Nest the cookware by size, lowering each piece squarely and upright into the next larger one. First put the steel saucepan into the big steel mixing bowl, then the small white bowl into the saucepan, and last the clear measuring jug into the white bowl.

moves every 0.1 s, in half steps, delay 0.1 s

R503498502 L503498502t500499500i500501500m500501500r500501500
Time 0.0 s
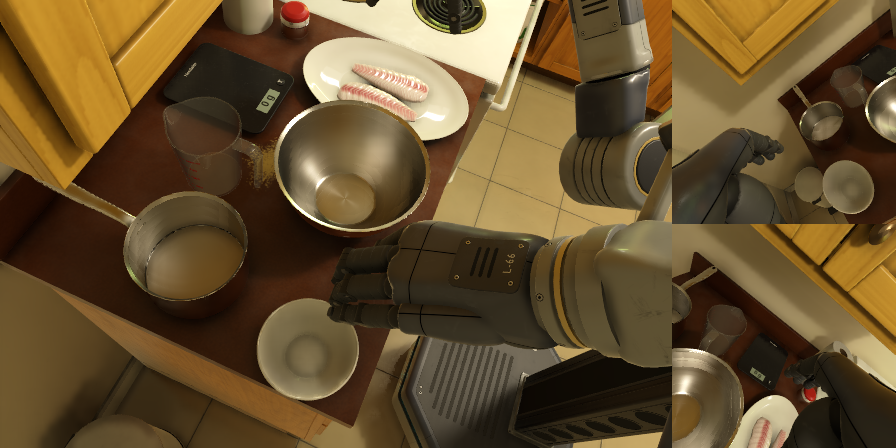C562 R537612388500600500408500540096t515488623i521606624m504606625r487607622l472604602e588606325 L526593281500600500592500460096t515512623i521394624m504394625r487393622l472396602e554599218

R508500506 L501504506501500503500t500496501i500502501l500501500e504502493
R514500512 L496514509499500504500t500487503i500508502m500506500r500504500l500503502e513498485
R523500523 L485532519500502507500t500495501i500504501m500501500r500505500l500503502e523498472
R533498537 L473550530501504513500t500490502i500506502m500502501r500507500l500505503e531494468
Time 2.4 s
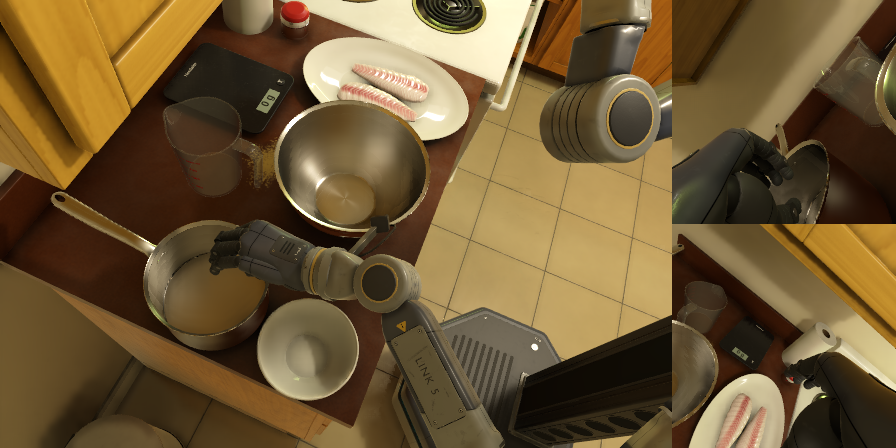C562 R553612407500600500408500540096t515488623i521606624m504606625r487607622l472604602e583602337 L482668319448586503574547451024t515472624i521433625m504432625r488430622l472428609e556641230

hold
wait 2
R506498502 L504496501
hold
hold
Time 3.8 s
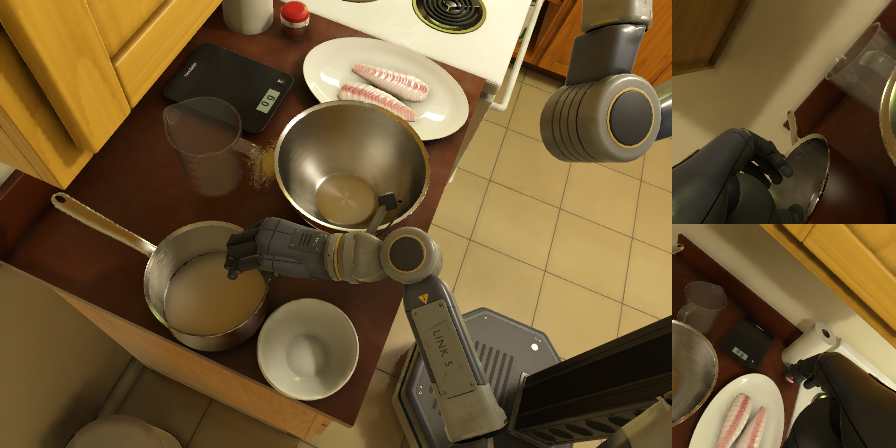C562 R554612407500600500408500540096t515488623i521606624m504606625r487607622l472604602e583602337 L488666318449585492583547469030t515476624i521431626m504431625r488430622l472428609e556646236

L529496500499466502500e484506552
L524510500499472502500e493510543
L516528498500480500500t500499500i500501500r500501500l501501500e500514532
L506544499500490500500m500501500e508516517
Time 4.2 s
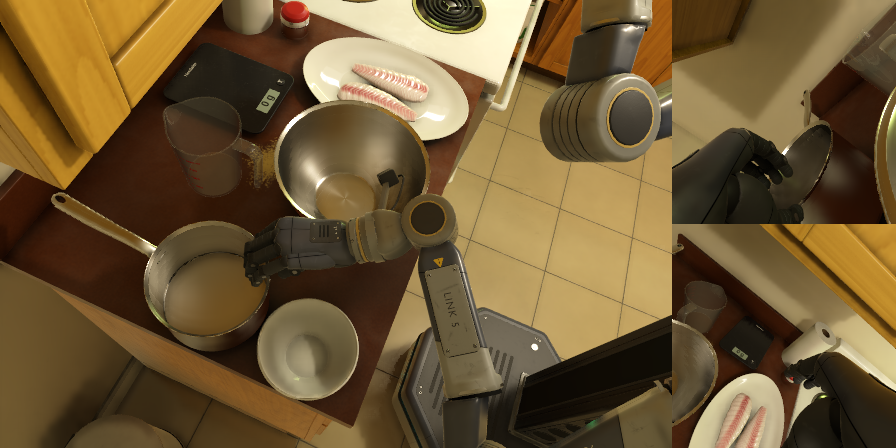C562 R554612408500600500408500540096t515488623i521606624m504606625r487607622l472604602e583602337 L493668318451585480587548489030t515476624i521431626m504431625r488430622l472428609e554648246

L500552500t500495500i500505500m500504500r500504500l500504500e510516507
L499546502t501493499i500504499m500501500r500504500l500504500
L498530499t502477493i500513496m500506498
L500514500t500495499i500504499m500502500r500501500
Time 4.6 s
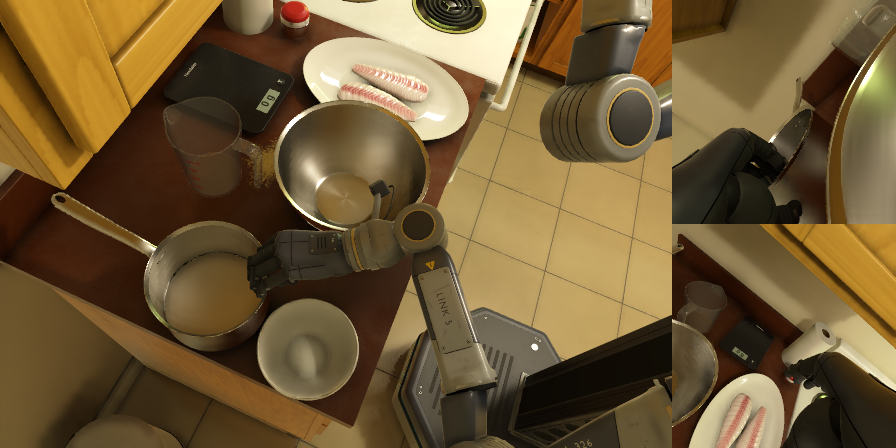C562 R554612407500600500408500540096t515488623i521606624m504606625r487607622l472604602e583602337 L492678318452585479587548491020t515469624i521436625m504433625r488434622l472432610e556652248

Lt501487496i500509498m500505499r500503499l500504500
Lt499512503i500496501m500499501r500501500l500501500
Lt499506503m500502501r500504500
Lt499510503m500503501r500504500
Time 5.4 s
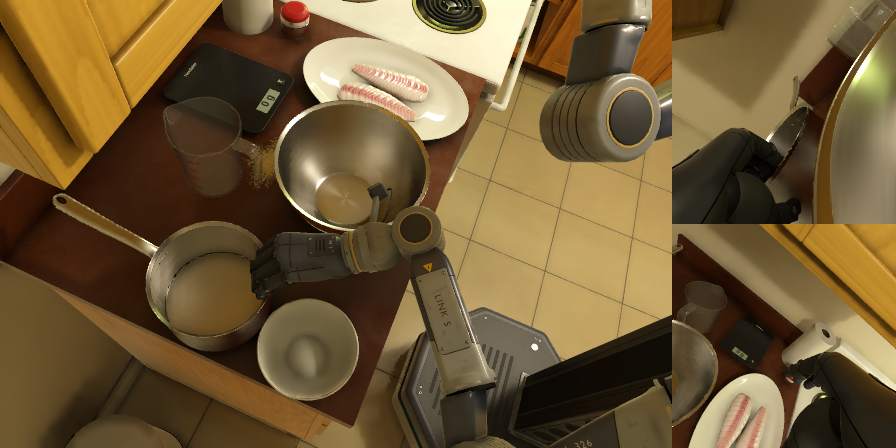C562 R554612408500600500408500540096t515488623i521606624m504606625r487607622l472604602e583602337 L492679318452585479588547491016t515469624i521435626m504442625r488437622l472433610e556652248

Lm500505500
Lt501490497i500505499m500502498r500502499l500501500
Lt503471488i499515495m500507495r500504499l500502499
Lt506458476i499524490m501512493r500506498l500503499
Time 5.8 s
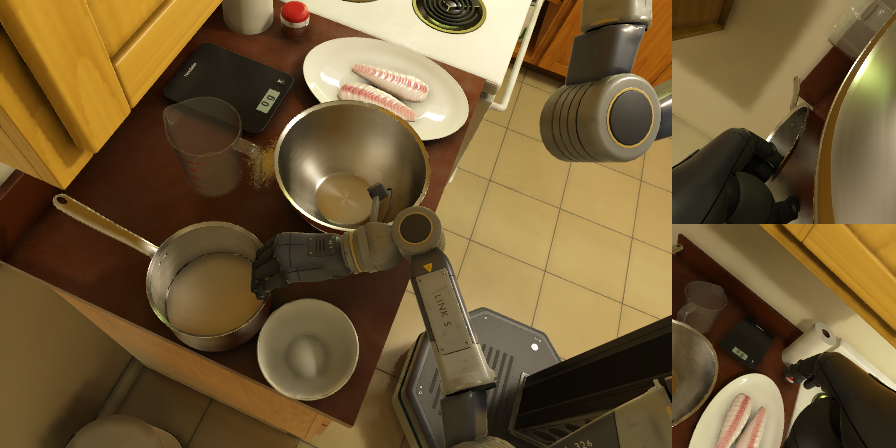C562 R554612408500600500408500540096t515488623i521606624m504606625r487607622l472604602e583602337 L492679317452585479588548491012t515467624i521436625m504445626r488437622l472433610e556652248

Lt506464476i499521490m501513493r501506498l500504499
Lm501514492r501506498
Lt505465477i498520491m500515492
hold
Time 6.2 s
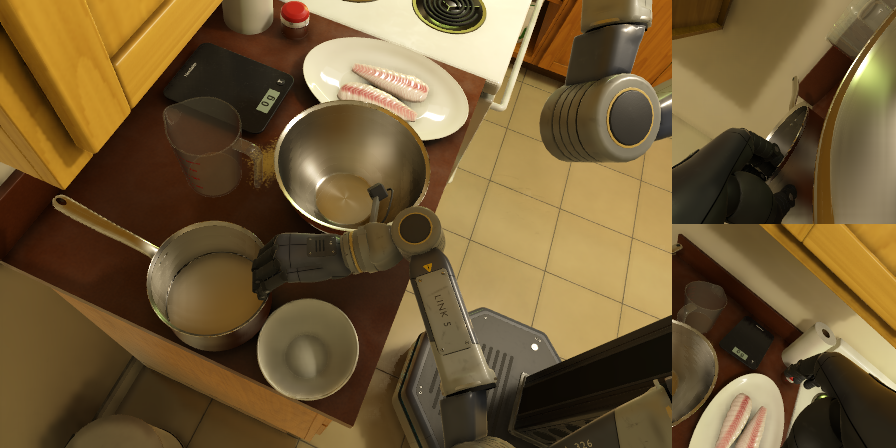C562 R554612407500600500408500540096t515488623i521606624m504606625r487607622l472604602e583602337 L492679317452585479588547491000t518456620i524443623m508446624r488440621l473435609e556652248

hold
Li501521490l501504500
hold
hold
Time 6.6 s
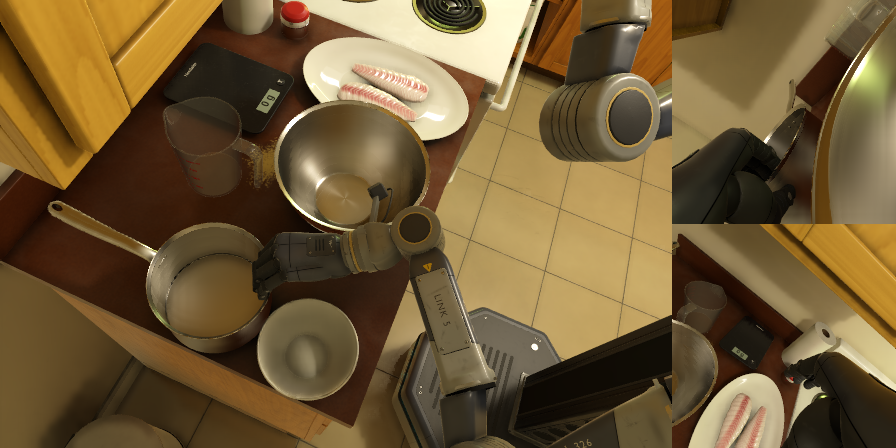C562 R554612408500600500408500540096t515488623i521606624m504606625r487607622l472604602e583602337 L492679318452585479588547490000t517455620i520443624m504446625r488440621l472436609e556652248

hold
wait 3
L502486501
L499470502501502503500
L497442505499506504500
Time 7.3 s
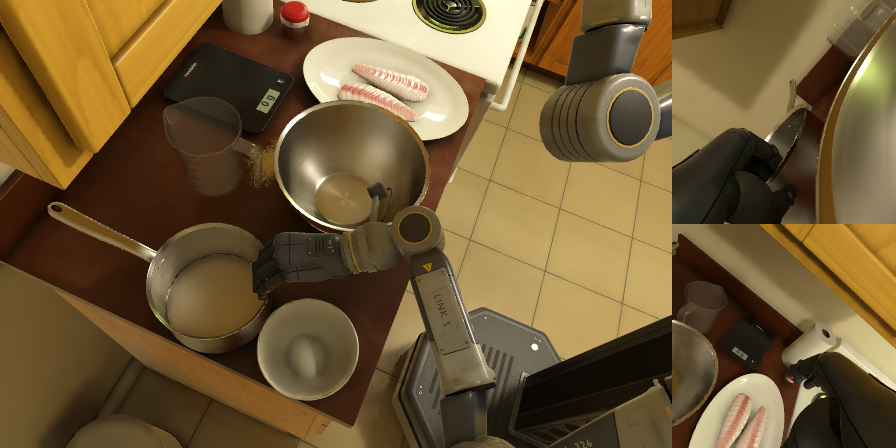C562 R554612408500600500408500540096t515488623i521606624m504606625r487607622l472604602e583602337 L492679317452585479588547491000t517456620i522443624m504447625r488441621l473436609e556652248

L496420507499508504500e479468495
L494402508500510507500e472458495
L498392511502512508500t503466477r500506498l500505499e473458497
L509392518502514508500e474460502
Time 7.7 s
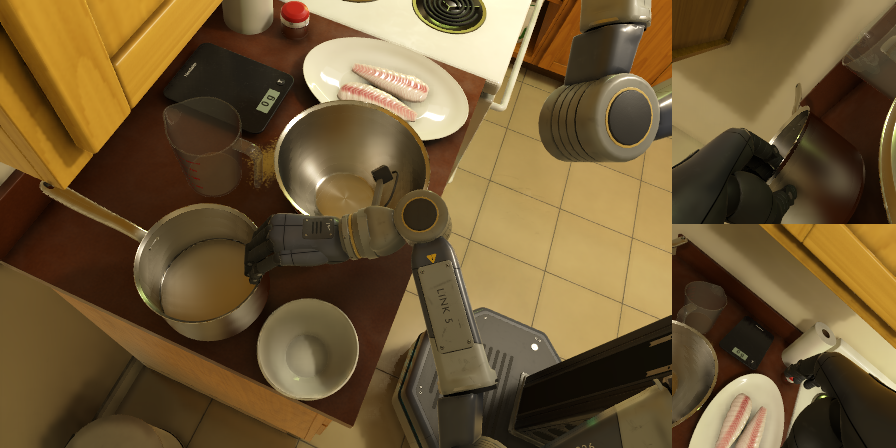C562 R554612407500600500408500540096t515488623i521606624m504606625r487607622l472604602e583602337 L490664319451585482587547486000t517456621i522443624m504447625r488440621l473435609e552646247

L521400526502516508500e477462506
L533420527500522507500e486472500
L541440528501528506500e493480488
L547458527501532506500e500488483
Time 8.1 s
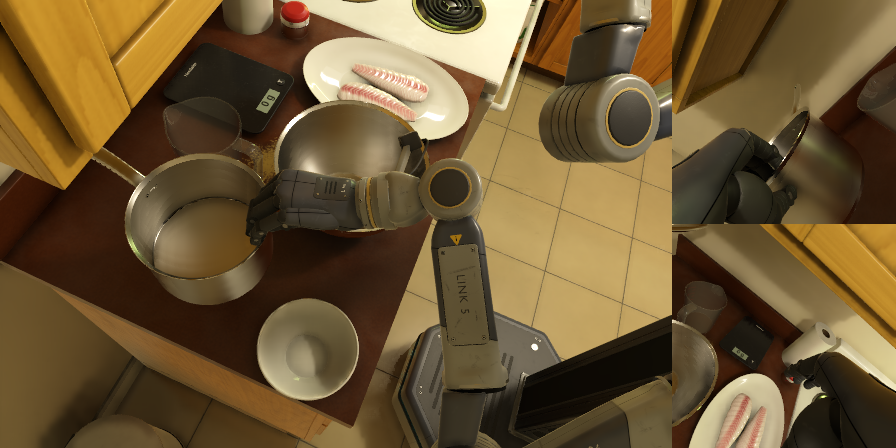C562 R554612407500600500408500540096t515488623i521606624m504606625r487607622l472604602e583602337 L492645323448584488584549477000t517456621i522443624m504447625r488441621l473436609e547638248

L551468527501534506500e503494481
L556476531502534504500e505500482
L563482532502534504500e506502484
L570488535501534506500e506504487
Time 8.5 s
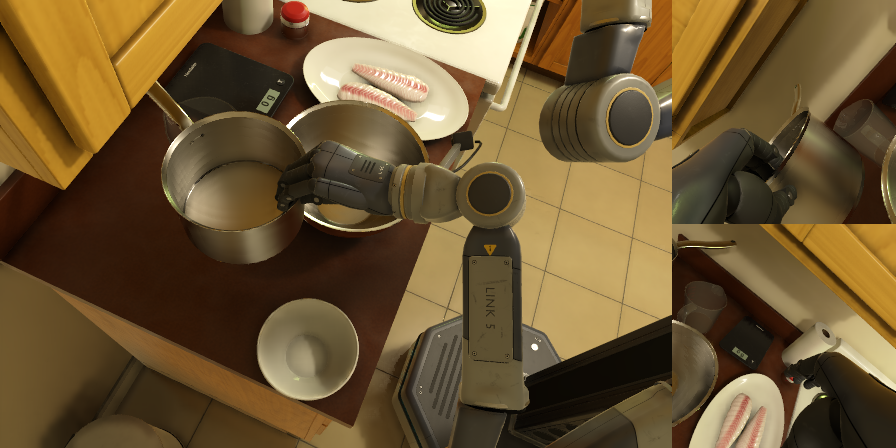C562 R554612407500600500408500540096t515488623i521606624m504606625r487607622l472604602e583602337 L504637331446584503574549455000t517456621i522443624m504447625r488441621l473436609e547636244

L574494538502536504500e507506490
L575496539502536504500e506508492
L576496537502534504500e504506498
L575498536503534502500t502466478m501515491r500506498l502504499e505506496
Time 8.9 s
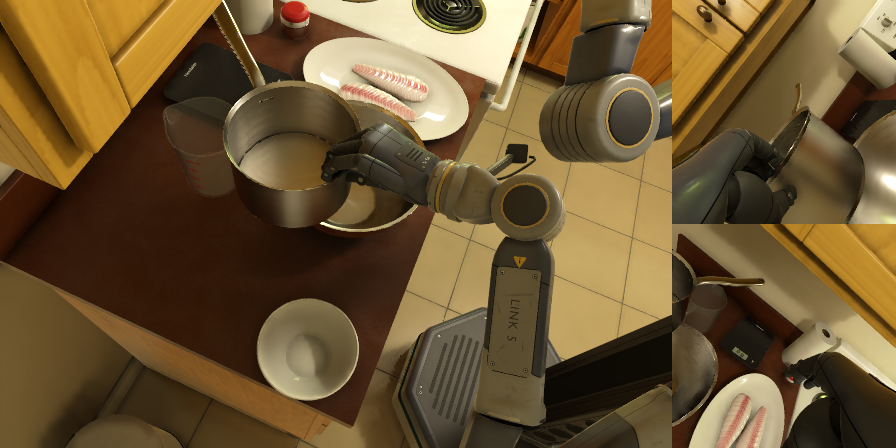C562 R554612408500600500408500540096t515488623i521606624m504606625r487607622l472604602e583602337 L519636339448584517559549436000t517456621i522443624m504447625r488440621l473436609e548636242

L570504535503534502500e507510497
L561520531502526504500e509520501
L549534528503514502500r501507497l500503499e512528508
L533532520503506502500
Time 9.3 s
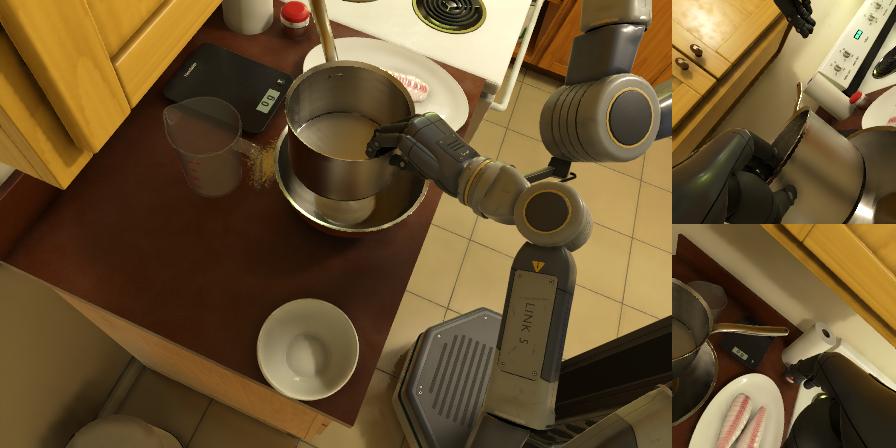C562 R554612408500600500408500540096t515488623i521606624m504606625r487607622l472604602e583602337 L534639347454584529542549424000t518456621i522443624m506447625r488440622l474435609e549638242

L519522511
hold
L506498499
L503494499505500503500
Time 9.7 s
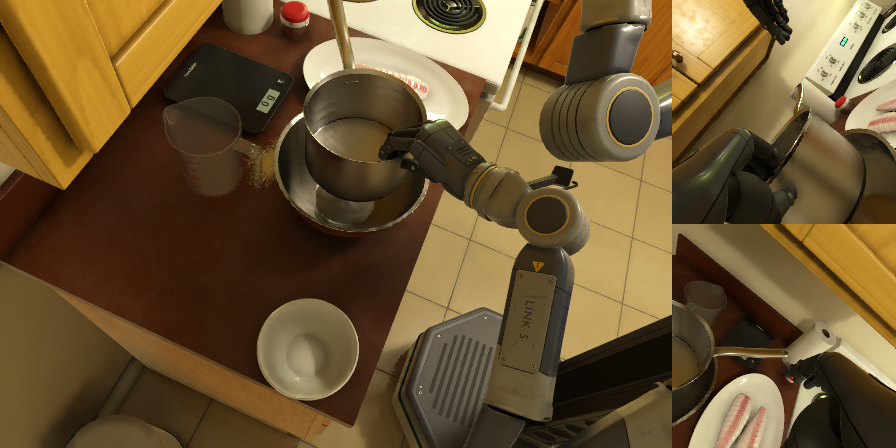C562 R554612408500600500408500540096t515488623i521606624m504606625r487607622l472604602e583602337 L538645350455584530540549423000t517456621i522443624m506447625r488440622l474435609e550642244

L503494499507500504500
hold
hold
L504508498505500503500
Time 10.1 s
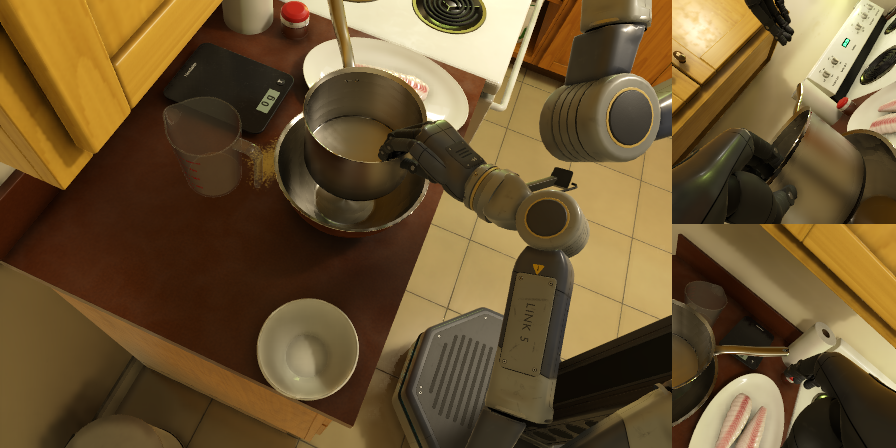C562 R554612408500600500408500540096t515488623i521606624m504606625r487607622l472604602e583602337 L538645350454583531540550423000t518456621i522443624m506447625r488440622l474435609e551642243

L502524497
L501548496505500503500
L498568496e542540473
L497572501503500502500t501467479r500508497l500503500e536530483
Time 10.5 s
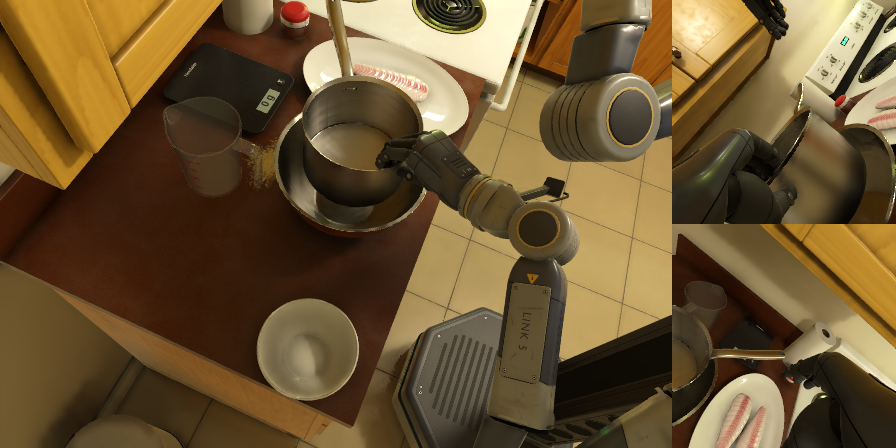C562 R554612408500600500408500540096t515488623i521606624m504606625r487607622l472604602e583602337 L538650350454583531540551424000t517456621i522443624m506447625r488440622l474435609e555647241

L499562504502500501500e527526492
L502542504502500501500e524522497
L503526502e518516498
L503516499e514510497
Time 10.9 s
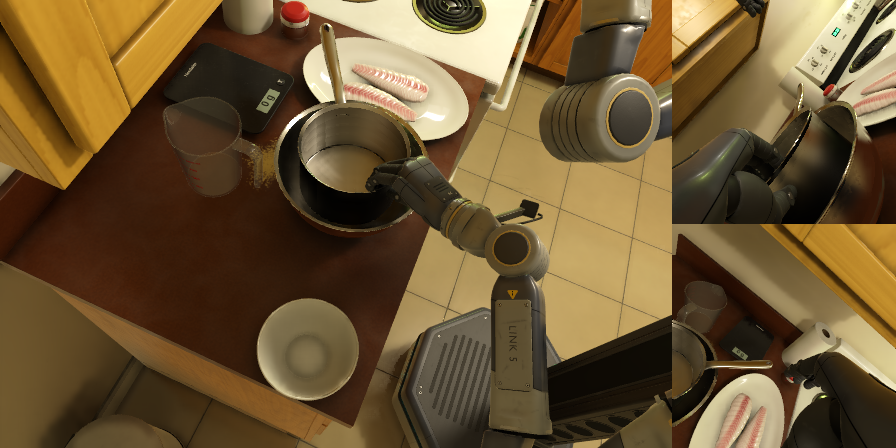C562 R554612408500600500408500540096t515488623i521606624m504606625r487607622l472604602e583602337 L537666350454584530540550423000t517456621i522443624m506447625r488440622l474435609e561653238

L503514499500500500500t500474486i498516493m499512493r501506497e514514497
L503506499t499490496i499506498m500504498r500502499l500501500
L502498501t500501500i500499500m501499500r500499500l500499500
L499496502t500502500i501498500m501498500r500497500l500497500
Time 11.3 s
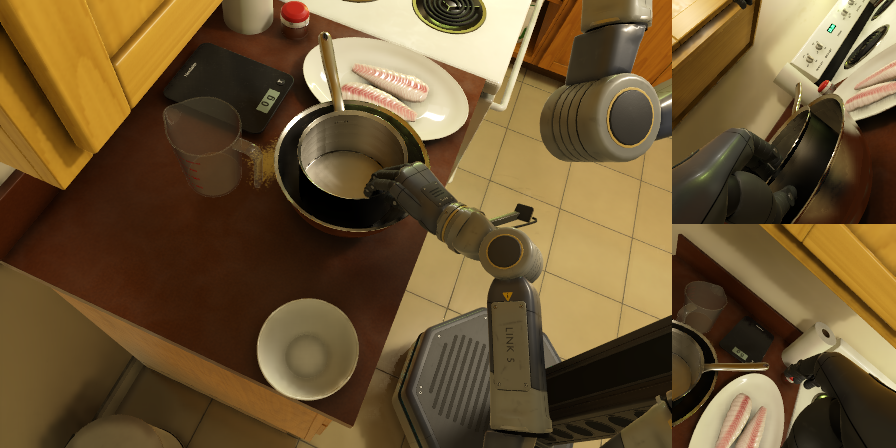C562 R554612407500600500408500540096t515488623i521606624m504606625r487607622l472604602e583602337 L537670351455584529541549423000t517457621i522443624m504447625r488440621l473435609e562654238

L499494504t500502500i501497500m501497500r500496500l500496500
L499492504t500502499i500496500m501496500r500495500l500495500
L501492503t499505501i499496501m500492500r500498500l500498500
Lt498507502i499498501l499502500
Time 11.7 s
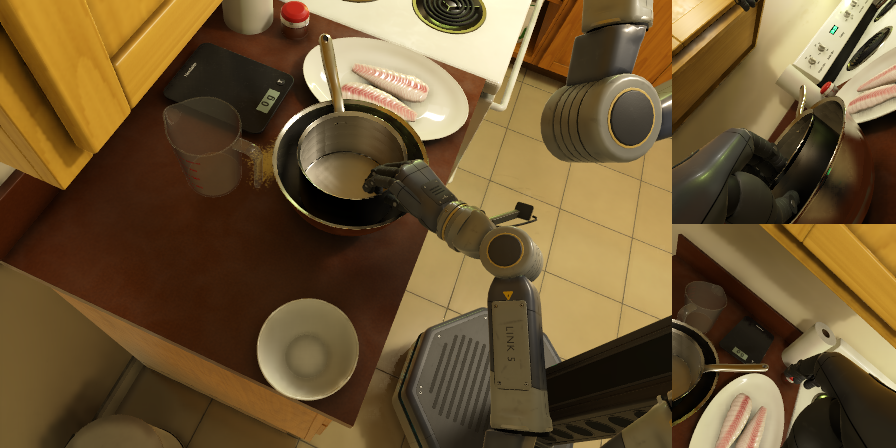C562 R554612407500600500408500540096t515488623i521606624m504606625r487607622l472604602e583602337 L536669351454584530541550423007t517463622i523439624m506443625r488436622l474431609e562654238

Lt498507502i499500501m499496500r500501500l499504500
Lm499499500
Lt499501501i499500500
Lt500499500l500501500
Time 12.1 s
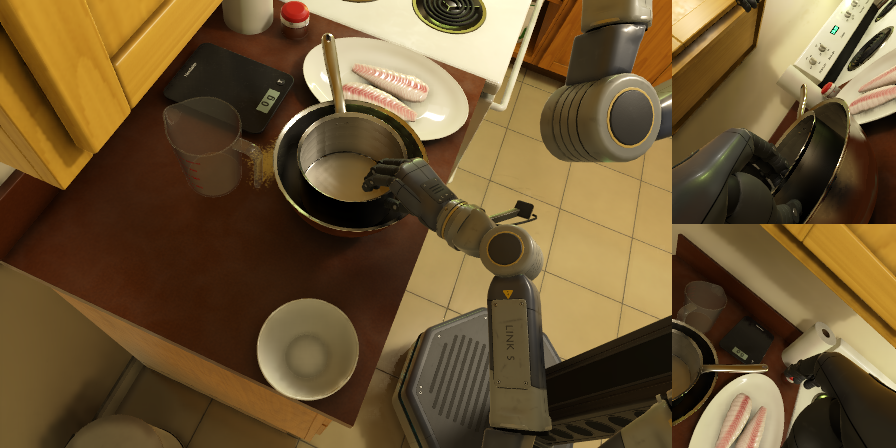C562 R554612408500600500408500540096t515488623i521606624m504606625r487607622l472604602e583602337 L536668351454584530541550423019t515471625i521437625m504437625r488436622l473434609e562654239

Li500499500
L503500499
hold
L503500499
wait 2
L504486498
L505472496m500499500
L506452484
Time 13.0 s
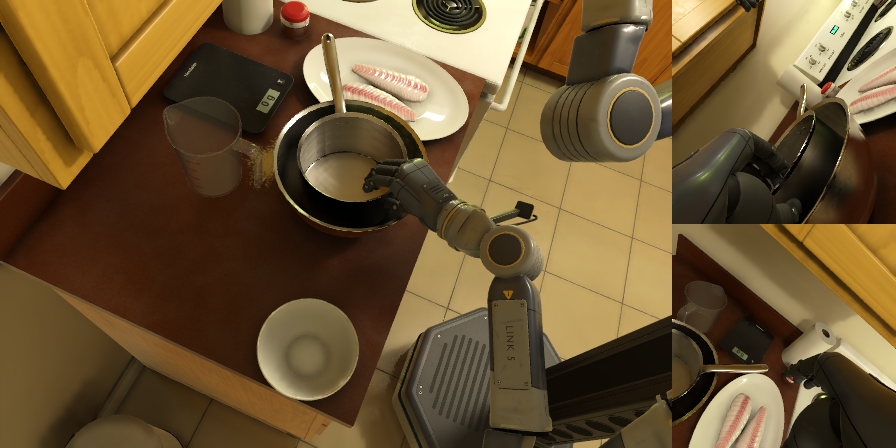C562 R554612408500600500408500540096t515488623i521606624m504606625r487607622l472604602e583602337 L536667351454584530541550423018t515470624i521437625m504437625r488436622l473434609e562654238

L503442466499496502500t500501500i500499500m500498500r500499500l500499500
L496466437495490504500e505478457
L489502413493486507500t500502500i500498500m500498500r500498500l500498500e533488433
L487520405493484507500e554496420
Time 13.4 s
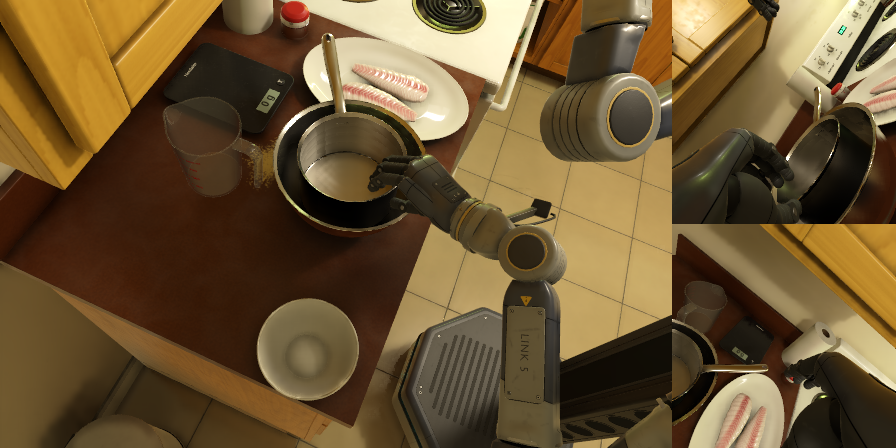C562 R554612408500600500408500540096t515488623i521606624m504606625r487607622l472604602e583602337 L536658343452584527543549424020t515470624i521436625m504435625r488435622l473433609e560650234

L488524403493484507500t500502500i500498500m500498500r500498500l500498500e564494423
L488524403491482506500e567488425
L485526403490482508500t500502500i500498500m500498500r500498500l500498500e571480427
L484526405490484508500
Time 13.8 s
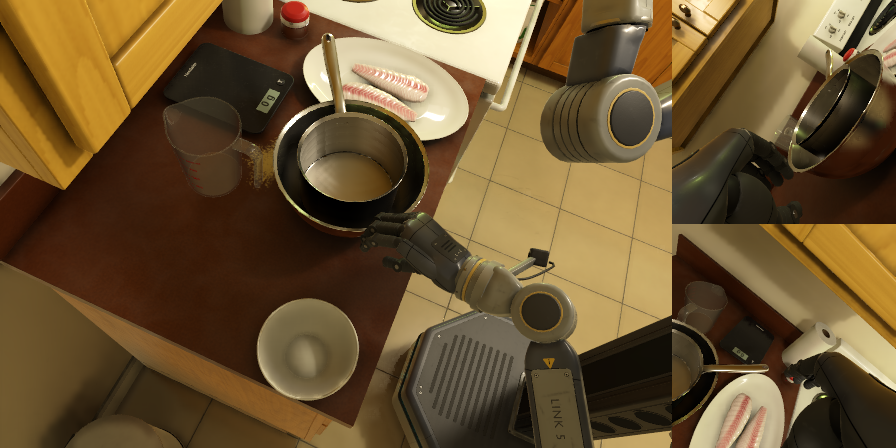C562 R554612407500600500408500540096t515488623i521606624m504606625r487607622l472604602e583602337 L533663321445582516549548427024t515473624i521434625m504433625r488433622l473431609e575648216

L486526406491484506500t500502500i500498500m500498500r500498500l499498500
L487526405491482506500
L487526405493484507500t500502500l500498500e575460454
L487526412494488506500i500499500l500499500e547436455
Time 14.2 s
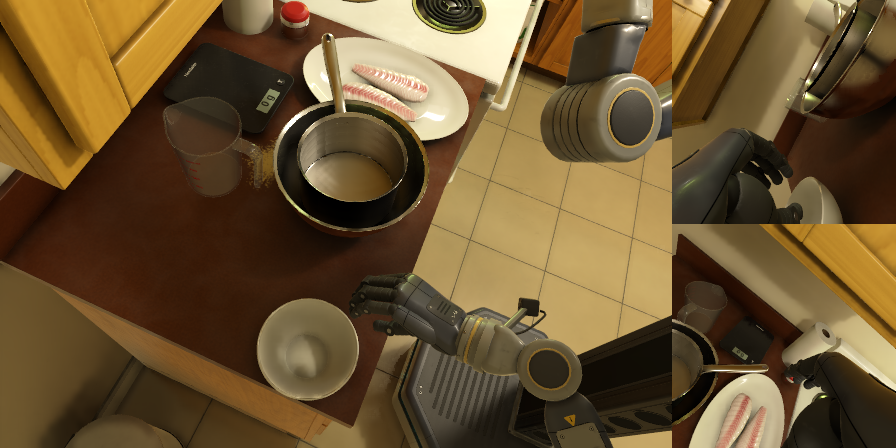C562 R554612407500600500408500540096t515488623i521606624m504606625r487607622l472604602e583602337 L529668302440580505555546430028t515474624i521432625m504431625r488431622l473429609e593643202

L489528423495492504500e526428462
L494522445e512440475
L498514467e502458487
L499506487
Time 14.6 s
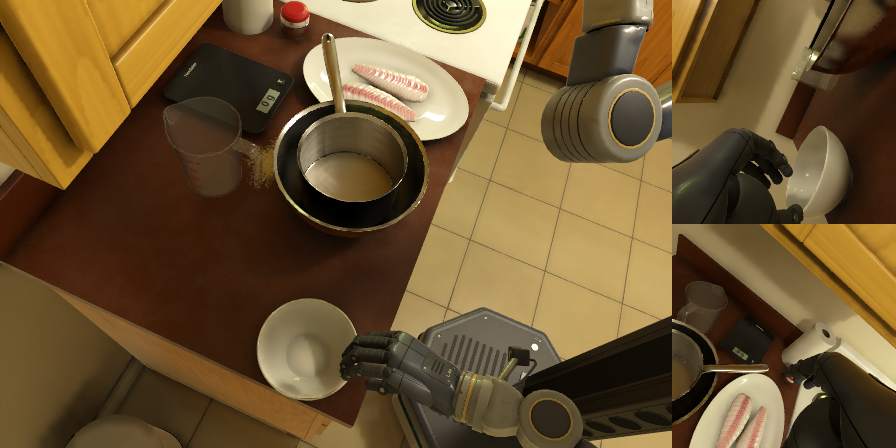C562 R554612407500600500408500540096t515488623i521606624m504606625r487607622l472604602e583602337 L526675282437577497559546433030t515476624i521431625m504431625r488430622l473428609e601629194

hold
hold
hold
L503498499
L503500499
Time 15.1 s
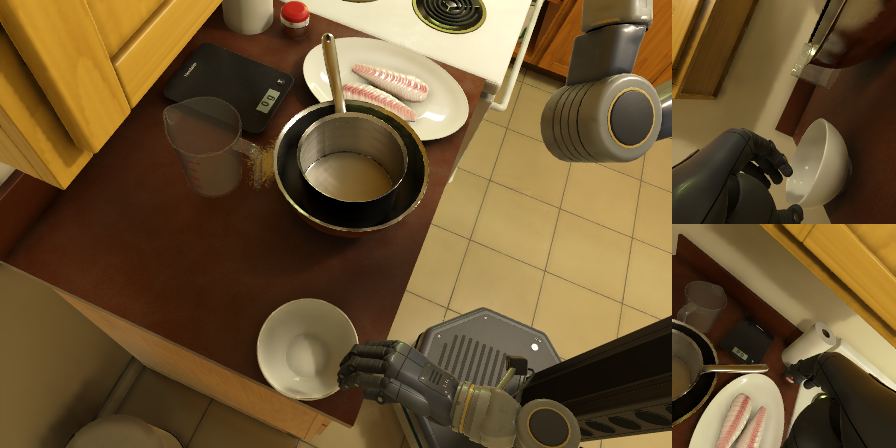C562 R554612407500600500408500540096t515488623i521606624m504606625r487607622l472604602e583602337 L525676280437577497559545433030t515476624i521431625m504431625r488430622l472428609e601627193

L501508503e489502502
L498516506e481504504
L493530510e472516513
L490542515500498500500t500498500i500502500m500502500r500502500l500502500e474532517
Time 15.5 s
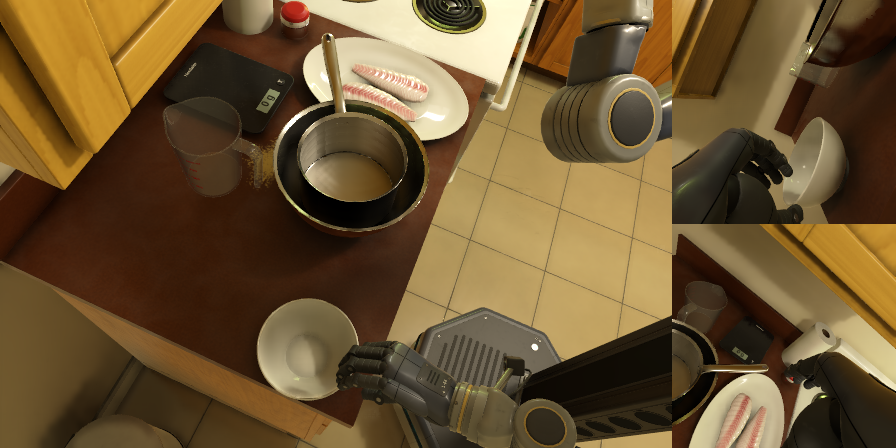C562 R554612407500600500408500540096t515488623i521606624m504606625r487607622l472604602e583602337 L525678280437577497559545433030t515476624i521431625m504431625r488430622l472428609e600627194

L492546516t501492498i500504499m500502499
L493542514t500497500i500502500m500503500r500503500l500503500
L495530511t501494499i500503500m500502500r500503500l500503500
L497520508t502478493i499512497m500507498l500503500
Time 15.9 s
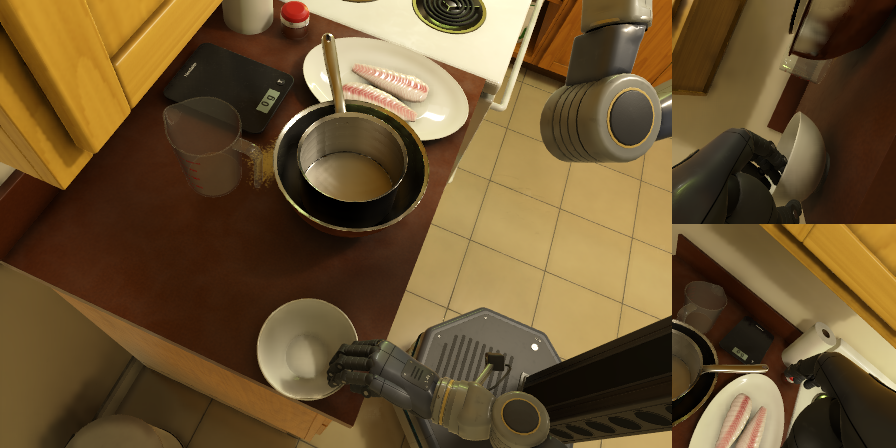C562 R554612407500600500408500540096t515488623i521606624m504606625r487607622l472604602e583602337 L522688283437577496559545434023t515471623i521433625m504433625r488433622l473430609e596635197

Lt500497500i500502500m500501500
L502502501t501485494i500509497m500506498
Lt499512504i501495502m500498501
Li500497502m500503501r500505500l500505500
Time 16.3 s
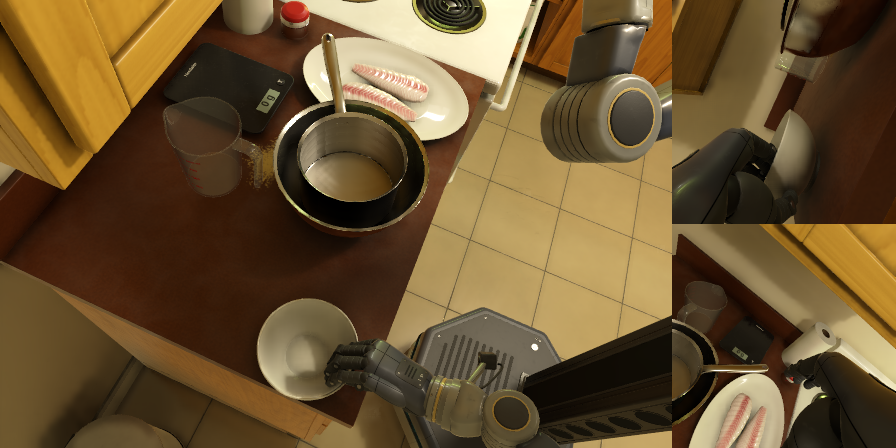C562 R554612407500600500408500540096t515488623i521606624m504606625r487607622l472604602e583602337 L522691284437577496559545433006t516460621i521440624m504437624r488435622l473433609e596637198

Lt499511503i500495501
Li500498500m500504500r500505500l500505500
Lm500505500r500505500l500505500
Lr500505500l500505500
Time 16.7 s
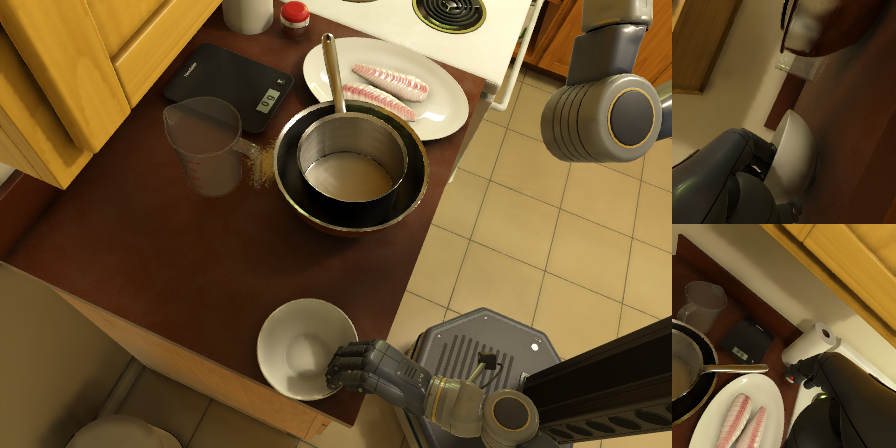C562 R554612407500600500408500540096t515488623i521606624m504606625r487607622l472604602e583602337 L522691284437577496559545433018t515471624i521436625m504440625r488440622l473438609e596637198

Lm500505500r500505500l500505500
Lm500505500r500501500l500501500
Lm500505500
Lt501490498i500504499m500502499r500502499l500501500
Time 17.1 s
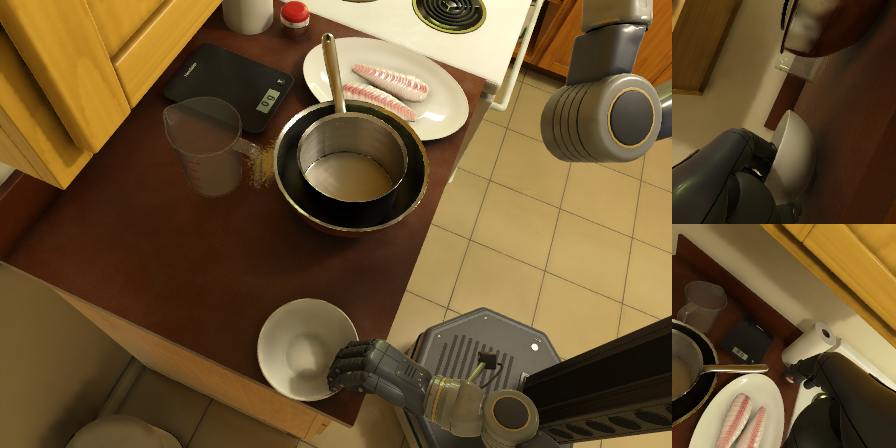C562 R554612407500600500408500540096t515488623i521606624m504606625r487607622l472604602e583602337 L521691284437577496559545433015t515471624i521435625m504446625r488444622l472443610e596637198

Lt503470488i499515495m500506495r500504498l500502499
Lt506457476i499523490m501511492r501506497l501503499
Lt506462475i499520490m501512492r501506497
Lt505465477i499520490m500514492l501503499
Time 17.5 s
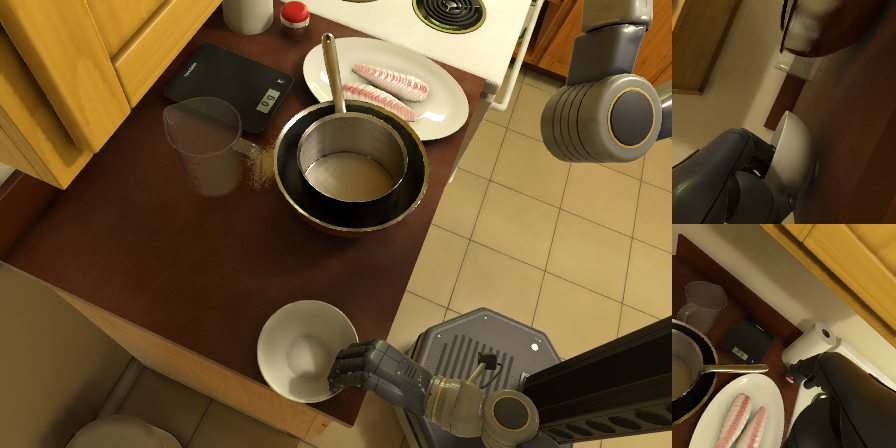C562 R554612407500600500408500540096t515488623i521606624m504606625r487607622l472604602e583602337 L522691284437577496559545433000t517458621i521443623m505447624r488446621l472444609e596637198

Lm498515493
Ll499502500
Lt503465477i498521490
hold
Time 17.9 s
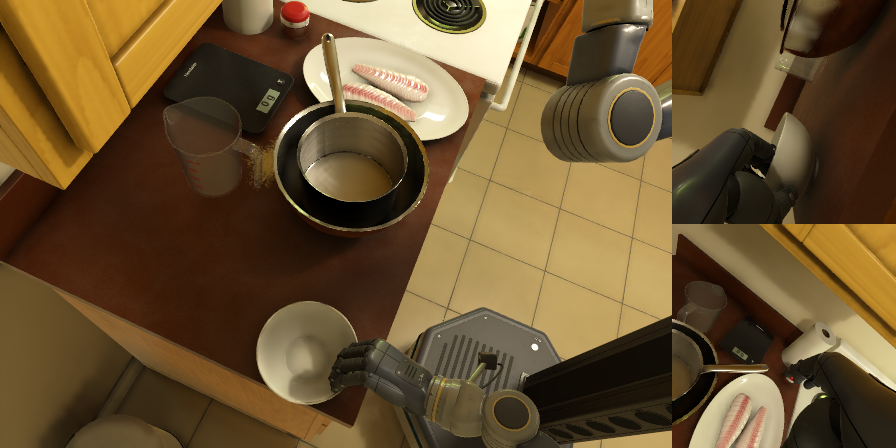C562 R554612407500600500408500540096t515488623i521606624m504606625r487607622l472604602e583602337 L522691284437577496559545433000t519457620i522443623m506448624r488447620l473445608e596637198

L503492502t503465477l501502499
L504480505
L505456513
L507426522501500503500
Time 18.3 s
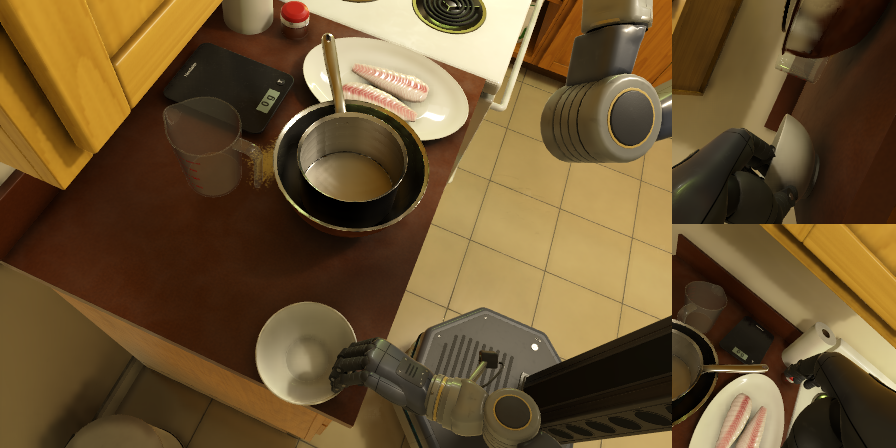C562 R554612407500600500408500540096t515488623i521606624m504606625r487607622l472604602e583602337 L522689285437578496560545433000t518458621i520444623m506449624r488447620l473446609e595636198

L509406530501500506500e457466500
L510398536e446464505
L511400544502500504500e437474518
L512406557504500505500t502465477e424488533
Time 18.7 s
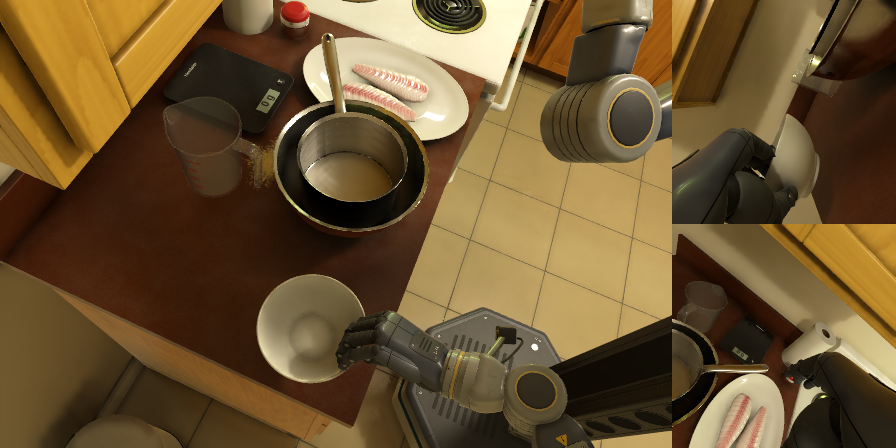C562 R554612407500600500408500540096t515488623i521606624m504606625r487607622l472604602e583602337 L523674289436577496559546434000t518458621i520444623m506449624r488447620l473446608e586629198

L516416569501502506500e410502551
L518430580501508506500e406506567
L521448591502512504500e408508580
L522462599501514503500e412510595
